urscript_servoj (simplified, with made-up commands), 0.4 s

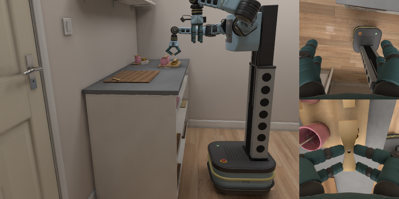R joints 59 74 -54 81 -100 91 11, 482 -501 922, 6 -1 -100, -99 13 -6, 10, tips 19 -13 108, 19 13 109, -19 18 109, -19 -17 109. L joints 144 75 -117 124 -65 104 -41, 349 290 1095, 0 0 -100, 0 -100 0, 112, tips 19 66 131, 19 -66 131, -19 -66 131, -19 66 131. Torso joints 673. Base. Camera 477 1770 1171, 10 -96 -27, -100 -9 -4
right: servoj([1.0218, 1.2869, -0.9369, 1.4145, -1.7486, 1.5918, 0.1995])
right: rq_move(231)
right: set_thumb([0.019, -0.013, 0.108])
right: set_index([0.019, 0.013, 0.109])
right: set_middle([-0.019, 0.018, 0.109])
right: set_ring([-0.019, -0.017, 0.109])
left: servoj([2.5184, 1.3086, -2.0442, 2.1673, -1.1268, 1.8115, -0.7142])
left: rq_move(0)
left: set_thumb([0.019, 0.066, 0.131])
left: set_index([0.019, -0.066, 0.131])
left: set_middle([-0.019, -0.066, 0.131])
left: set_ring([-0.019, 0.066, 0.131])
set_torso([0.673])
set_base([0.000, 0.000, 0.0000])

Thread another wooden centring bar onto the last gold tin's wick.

right: servoj([0.9367, 1.2822, -0.9652, 1.4061, -1.7591, 1.4525, 0.2026])
right: rq_move(255)
right: set_thumb([0.019, -0.012, 0.107])
right: set_index([0.019, 0.010, 0.107])
right: set_middle([-0.019, 0.013, 0.106])
right: set_ring([-0.019, -0.013, 0.106])
set_base([0.000, 0.000, -0.0006])
